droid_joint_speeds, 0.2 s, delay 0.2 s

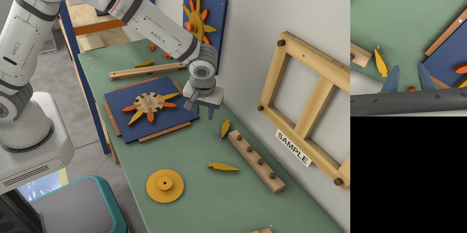R joints 31 32 98 13 46 104, 574 -266 64, 17 9 -98, -59 81 -3, 35. Torso joints 449. Camera 192 -730 639, 36 61 -70, 86 -51 0

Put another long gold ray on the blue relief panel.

[0.03, 0.23, -0.36, 0.02, 0.13, -0.08, 0.68, 0.000]
